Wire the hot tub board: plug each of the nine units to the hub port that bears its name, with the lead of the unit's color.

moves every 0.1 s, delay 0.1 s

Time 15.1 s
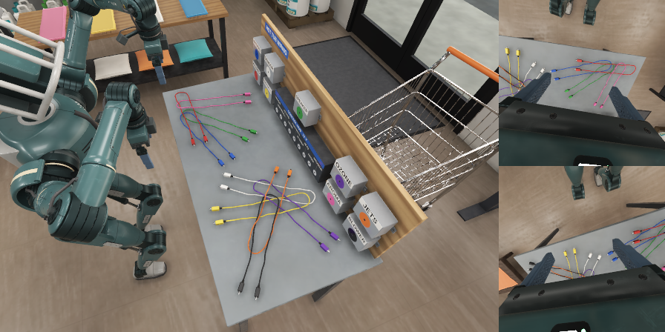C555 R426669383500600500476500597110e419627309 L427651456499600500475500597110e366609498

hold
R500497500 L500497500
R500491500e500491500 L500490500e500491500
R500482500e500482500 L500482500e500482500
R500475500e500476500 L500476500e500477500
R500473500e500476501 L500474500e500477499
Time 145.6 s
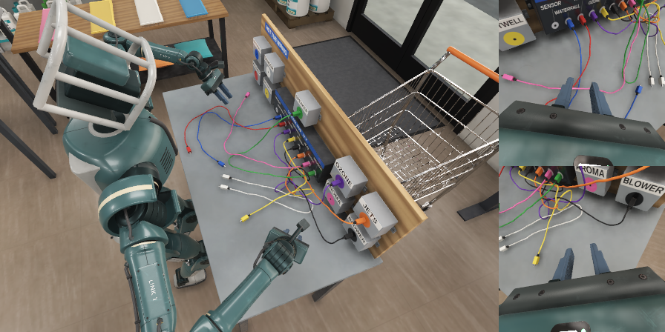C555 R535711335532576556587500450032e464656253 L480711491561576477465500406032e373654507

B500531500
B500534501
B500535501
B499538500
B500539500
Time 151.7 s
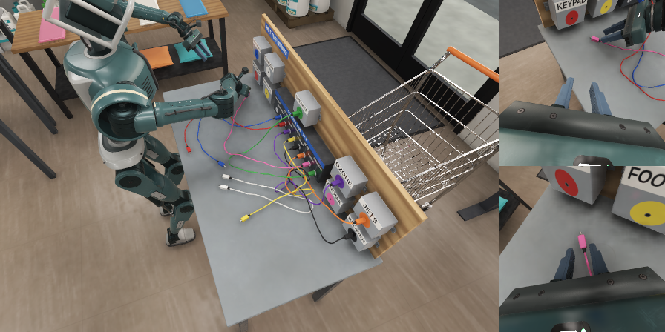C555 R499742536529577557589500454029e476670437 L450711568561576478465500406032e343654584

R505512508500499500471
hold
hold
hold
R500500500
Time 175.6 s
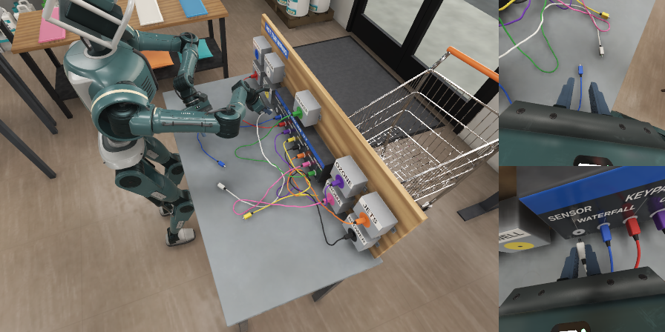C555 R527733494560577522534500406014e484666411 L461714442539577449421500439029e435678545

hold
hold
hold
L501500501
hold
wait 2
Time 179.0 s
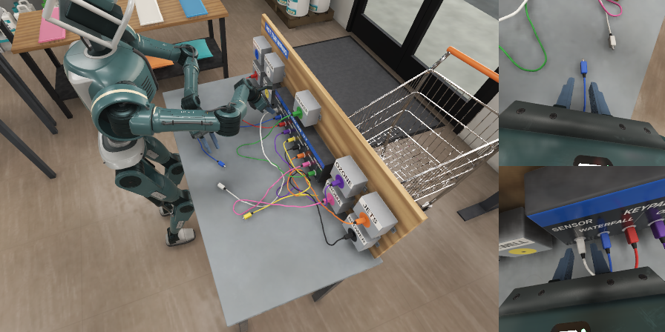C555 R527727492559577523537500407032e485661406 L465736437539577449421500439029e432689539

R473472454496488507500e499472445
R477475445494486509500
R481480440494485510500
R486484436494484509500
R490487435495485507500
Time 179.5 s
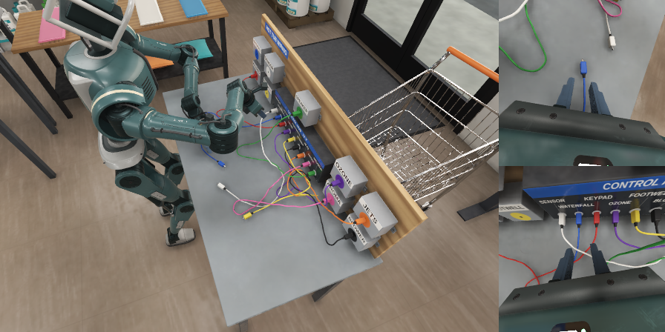C555 R515714466542586529557500418032e480650374 L465736437539577449421500439029e432689539

R492490435497485504500e466494437
R494491434499485501500e459498439
R496493434501485499500e452503442
R498495434503485497500e445508445
R499496435506485495500e442511453
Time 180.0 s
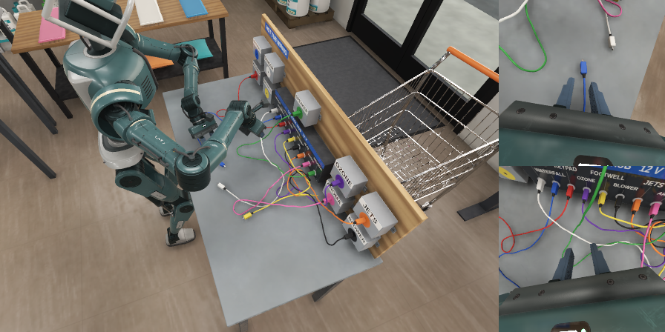C555 R511710432531588537577500436032e457651343 L465736437539577449421500439029e432689539

R500496436508486494500
R501498436508486495500
R502499437507485495500
R503499443506486496500
R502499451505489498500
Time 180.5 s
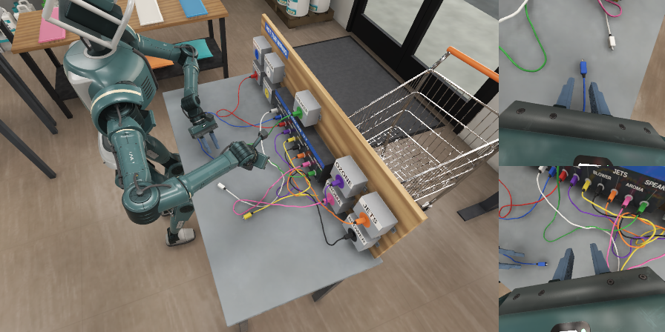C555 R512708399527579555590500456032e432654330 L465736437539577449421500439029e432689539

R502499467503492499500
R501500481
R501501492500498500500
hold
R500500500
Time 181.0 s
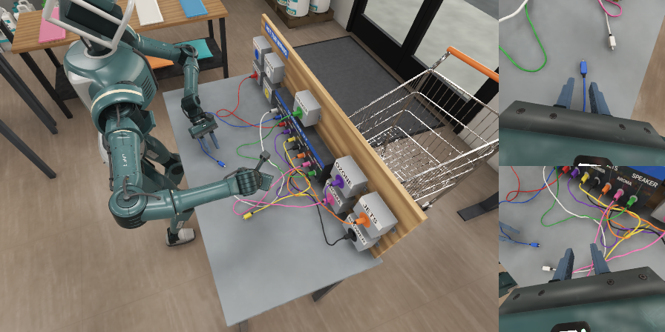C555 R512708386522576561594500465032e430654329 L465736437539577449421500439029e432689539

hold
L501501499500500500505
R500500500 L506506493
L511512485500499500500
L515519478500498500500
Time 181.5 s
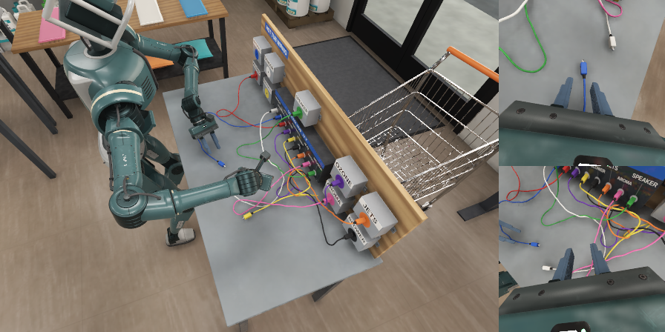C555 R512708387522576561594500465032e430654329 L467737435539577449421500439034e433690536

L516523477500498500500
L512519483
L506512492500499500466
L502505497
hold
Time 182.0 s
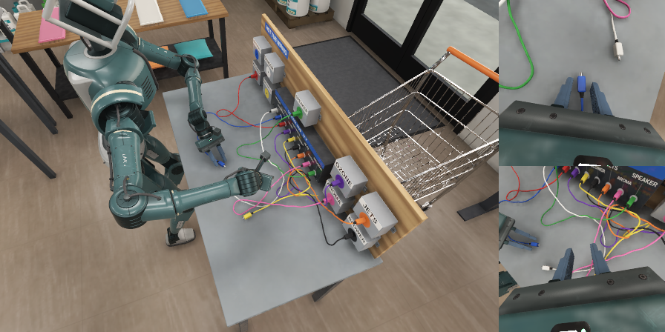C555 R512708386522576561594500465032e430654329 L473746427540577450422500437024e433694527

hold
L500500500
hold
R500500500499500500510 L500499500
R500501500499504500500 L500494501
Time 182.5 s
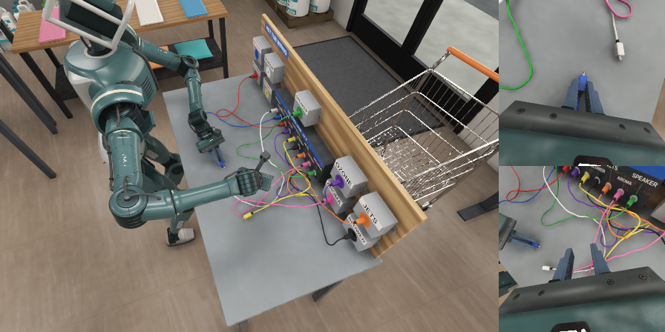C555 R512708386522576561594500465032e430654329 L473746427540577450422500437014e433694527

R500501499499510500500e491503498 L500485502500498500500
R499501498499519500500 L500470505500495500500e506488505
R499501498498526501500e481503496 L500456510500491500500e508483507
R499502498497531502500 L501447519500488500500e507480512
R499502498496534504500 L501445529500486500500e505480517
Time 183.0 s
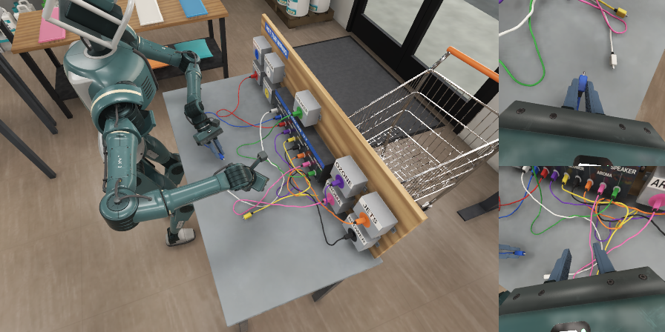C555 R512709386540579547576500435042e423655327 L473729431546577455430500428014e436688530

R499502498496534505500 L502448539500485500500e502479524
R499502498496534506500 L502454547500485500500
R499502498497534506500 L503462554501485500500
R500502498498535506500 L503468559501484500500
R499502497499534506500 L504475562500484500500
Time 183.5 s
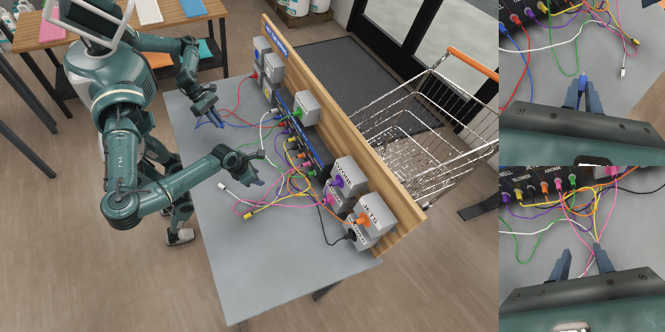C555 R511710385550585517532500405042e426654328 L474708453555577467449500414014e435680542

R499502497500534506500 L506479565500484500500
R499502498500534505500 L506484566500485501500
R498502499501534504500 L507487566501485501500e471487540
R498502499501534502500 L508490566501485500500e468488537
R498502498500534501500 L509492566500484500500e466491533
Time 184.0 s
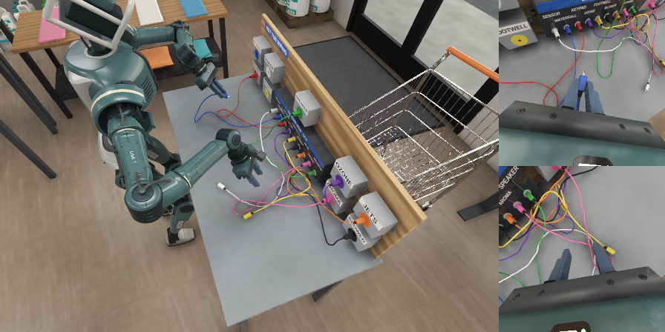C555 R511711384543589485467500406042e441653333 L477698490562577486477500403014e420672567

R498503498499533499500 L510495565500485500500e465493529
R498503498499534498500 L512497566500485500500e465492526
R498502499497534496500 L513499567500485500500
R498502499496533496500e529498520 L515501566500484500500
R498502499495533496500 L518503564501484500500
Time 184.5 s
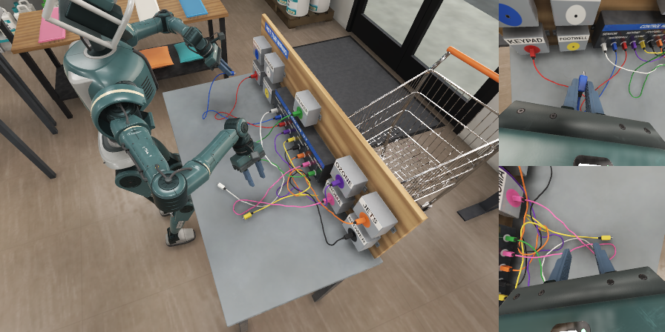C555 R509712383529586459419500441042e455653342 L484696524564577503505499400014e402669579

R498502499494533496500 L522505563501485500500
R498503499493533498500 L526507560500485500500
R498502499493533499500 L530508556500486499500
R498502499494533499500e520502522 L531508545500489499500
R498503499495533500500e517497520 L529508534500492500500
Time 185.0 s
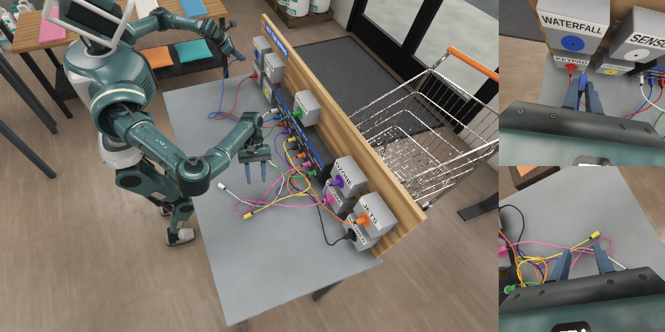C555 R509713382502579439400500497042e468655354 L497700554561577519530500404014e400669581

R498502498496531500500e515494518 L523505520501495500500
R497502498497527500500e510491514 L514503509e508500496
R497503498499519500500 L506501502e503498499
R498503498500511500500e502496504
R499502498500505500500
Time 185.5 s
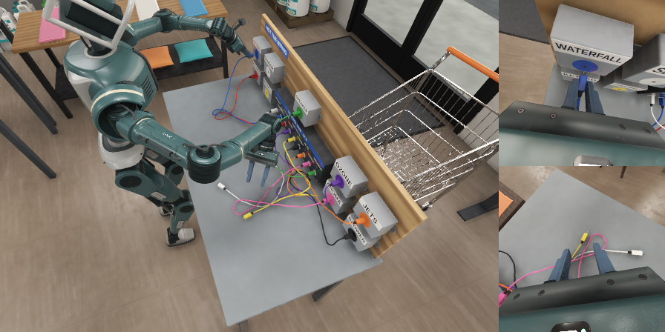C555 R507714381476577440407500538042e472652360 L504702559560577522534501406014e404669579

R500500500500502500500
hold
hold
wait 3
L500500499
hold
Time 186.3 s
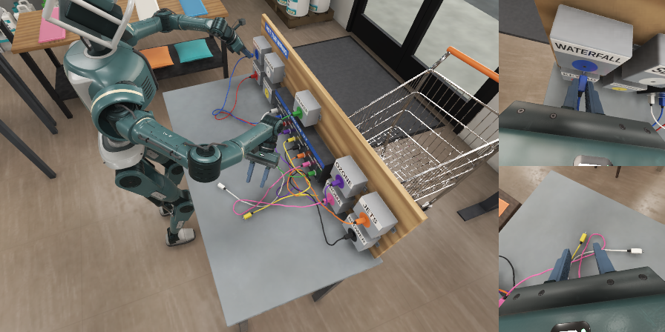C555 R507714381475577441408500539042e473652360 L504702559560577522534501406014e404669579

hold
hold
L502500501499499500500
L504500502499499501500
L505499502
L506499502
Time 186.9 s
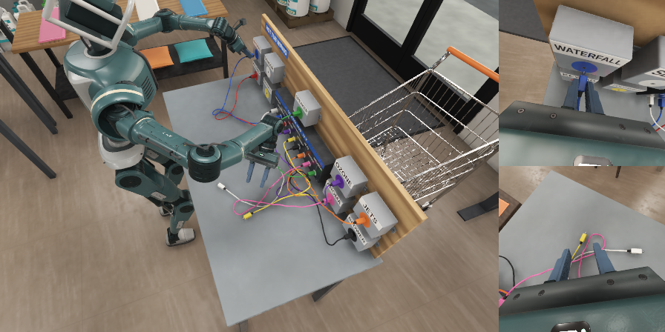C555 R507714381475577441408500539042e473652360 L505702560559577522534500406014e405669578

L506500502
L506501502
L507501502
L509501503
R501501500 L511502503
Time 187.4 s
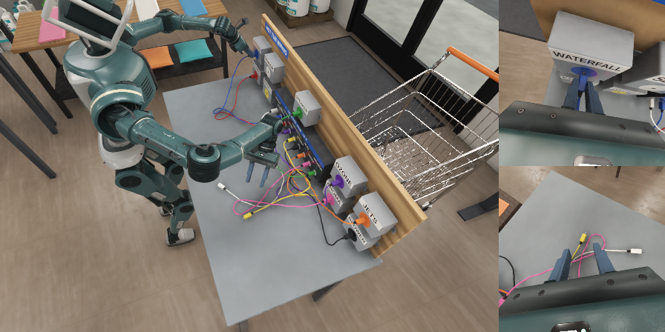C555 R507714381475577441408500539042e473652360 L508702561559578522535500406014e407669577

L511502503
L511502503
hold
hold
R501506499 L504501501
R501513497e500500501 L501500500500500498512
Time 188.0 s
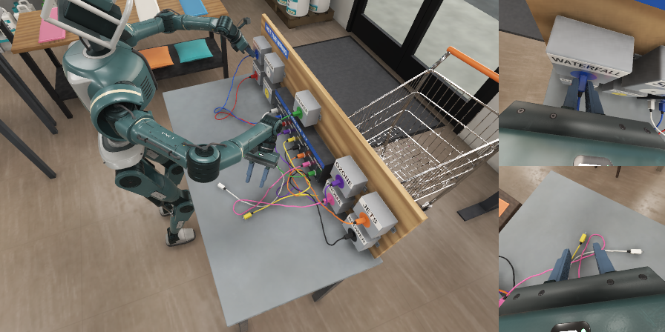C555 R507714381475577441408501539042e473652360 L509702561558578522535500406014e408669576

R499525494e500503500 L501500499
R497533491 L501500499
R495539489
R496537490
R497528492
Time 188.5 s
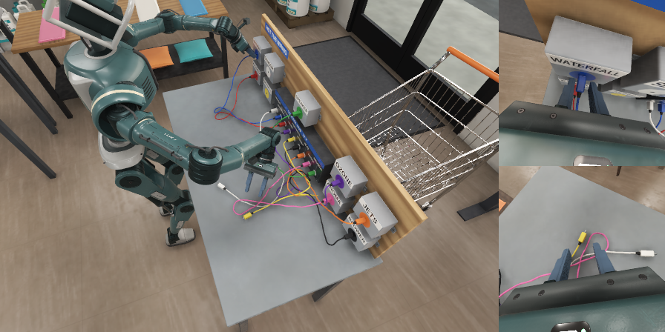C555 R506729377475576441408500539042e473657360 L509702561560577522535500406026e408669577

R498517495 L499500500500500500506
L495496499
L489492497
R500500500 L476488495
L461486493
